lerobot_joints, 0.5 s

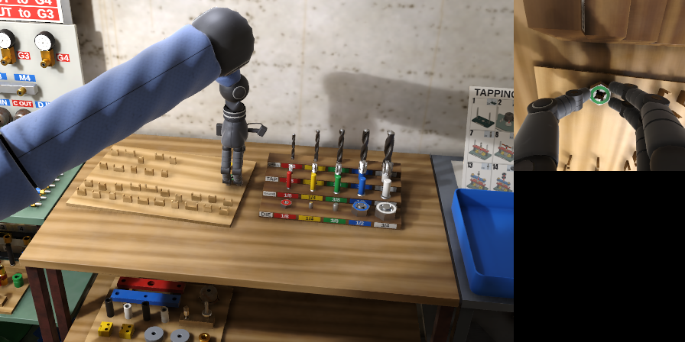R joints 22 111 -58 79 -58 24 -57, 325 -1051 36, 0 -1 -100, -64 77 -1, 30, tips 0 -26 176, 15 25 178, -15 27 178. Torso joints 663. Base. Camera -827 -118 967, 64 -56 -53, -66 -76 1
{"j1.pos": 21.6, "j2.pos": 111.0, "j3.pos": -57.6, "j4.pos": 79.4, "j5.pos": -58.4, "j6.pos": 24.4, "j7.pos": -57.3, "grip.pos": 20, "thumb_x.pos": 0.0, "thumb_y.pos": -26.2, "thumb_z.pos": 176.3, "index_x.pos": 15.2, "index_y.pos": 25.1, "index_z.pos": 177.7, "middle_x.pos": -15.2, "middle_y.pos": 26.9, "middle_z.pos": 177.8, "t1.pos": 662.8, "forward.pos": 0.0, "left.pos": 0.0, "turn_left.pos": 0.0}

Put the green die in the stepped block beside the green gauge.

{"j1.pos": 23.8, "j2.pos": 115.0, "j3.pos": -57.6, "j4.pos": 79.4, "j5.pos": -62.3, "j6.pos": 27.1, "j7.pos": -55.5, "grip.pos": 10, "thumb_x.pos": 0.0, "thumb_y.pos": -13.2, "thumb_z.pos": 172.3, "index_x.pos": 15.2, "index_y.pos": 16.4, "index_z.pos": 175.0, "middle_x.pos": -15.2, "middle_y.pos": 15.9, "middle_z.pos": 174.8, "t1.pos": 662.8, "forward.pos": 0.0, "left.pos": 0.0, "turn_left.pos": 0.0}
